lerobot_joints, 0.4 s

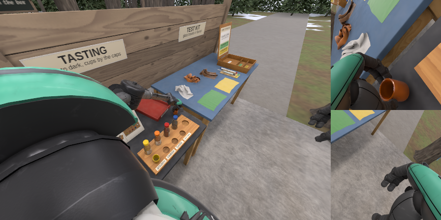R joints 81 48 -71 107 -120 79 -131, 520 -135 421, 0 0 -100, 99 14 0, 50, tips 15 14 124, 24 79 125, 6 79 126, -10 40 66, -21 39 59. L joints 58 43 -96 43 64 -18 19, 580 455 52, 2 23 -97, -100 5 -1, 34, tips 15 -22 124, 24 -71 125, 6 -70 125, -10 -41 58, -21 -40 52. Torso joints 457. Base. Head 45 45. Camera 58 57 698, 50 50 -71, 71 -71 0
{"right_j1.pos": 81.4, "right_j2.pos": 48.1, "right_j3.pos": -70.8, "right_j4.pos": 107.4, "right_j5.pos": -119.7, "right_j6.pos": 79.4, "right_j7.pos": -130.6, "right_grip.pos": 53, "right_thumb_x.pos": 15.4, "right_thumb_y.pos": 13.7, "right_thumb_z.pos": 124.5, "right_index_x.pos": 23.6, "right_index_y.pos": 79.1, "right_index_z.pos": 125.4, "right_middle_x.pos": 6.1, "right_middle_y.pos": 79.0, "right_middle_z.pos": 125.7, "right_ring_x.pos": -10.1, "right_ring_y.pos": 40.0, "right_ring_z.pos": 65.9, "right_little_x.pos": -21.1, "right_little_y.pos": 39.5, "right_little_z.pos": 59.0, "left_j1.pos": 57.9, "left_j2.pos": 43.3, "left_j3.pos": -95.6, "left_j4.pos": 43.3, "left_j5.pos": 64.1, "left_j6.pos": -17.6, "left_j7.pos": 18.6, "left_grip.pos": 35, "left_thumb_x.pos": 15.1, "left_thumb_y.pos": -21.6, "left_thumb_z.pos": 124.3, "left_index_x.pos": 23.8, "left_index_y.pos": -70.7, "left_index_z.pos": 125.1, "left_middle_x.pos": 5.8, "left_middle_y.pos": -69.7, "left_middle_z.pos": 125.2, "left_ring_x.pos": -9.9, "left_ring_y.pos": -40.7, "left_ring_z.pos": 57.7, "left_little_x.pos": -21.5, "left_little_y.pos": -40.5, "left_little_z.pos": 52.3, "t1.pos": 456.7, "forward.pos": 0.0, "left.pos": 0.0, "turn_left.pos": 0.0, "pan.pos": 44.9, "tilt.pos": 45.0}

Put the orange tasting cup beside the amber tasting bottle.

{"right_j1.pos": 81.5, "right_j2.pos": 48.1, "right_j3.pos": -70.8, "right_j4.pos": 107.4, "right_j5.pos": -119.6, "right_j6.pos": 79.4, "right_j7.pos": -130.7, "right_grip.pos": 52, "right_thumb_x.pos": 15.5, "right_thumb_y.pos": 13.7, "right_thumb_z.pos": 124.5, "right_index_x.pos": 23.6, "right_index_y.pos": 79.9, "right_index_z.pos": 125.3, "right_middle_x.pos": 6.1, "right_middle_y.pos": 79.0, "right_middle_z.pos": 125.7, "right_ring_x.pos": -10.2, "right_ring_y.pos": 39.9, "right_ring_z.pos": 65.8, "right_little_x.pos": -21.5, "right_little_y.pos": 39.6, "right_little_z.pos": 58.5, "left_j1.pos": 62.9, "left_j2.pos": 49.5, "left_j3.pos": -97.5, "left_j4.pos": 55.3, "left_j5.pos": 57.5, "left_j6.pos": -23.2, "left_j7.pos": 27.0, "left_grip.pos": 19, "left_thumb_x.pos": 16.0, "left_thumb_y.pos": -42.7, "left_thumb_z.pos": 119.2, "left_index_x.pos": 22.8, "left_index_y.pos": -61.2, "left_index_z.pos": 123.1, "left_middle_x.pos": 5.8, "left_middle_y.pos": -60.2, "left_middle_z.pos": 122.2, "left_ring_x.pos": -9.9, "left_ring_y.pos": -41.5, "left_ring_z.pos": 56.5, "left_little_x.pos": -21.3, "left_little_y.pos": -41.0, "left_little_z.pos": 51.2, "t1.pos": 455.8, "forward.pos": 0.0, "left.pos": 0.2, "turn_left.pos": 0.0, "pan.pos": 44.9, "tilt.pos": 45.0}
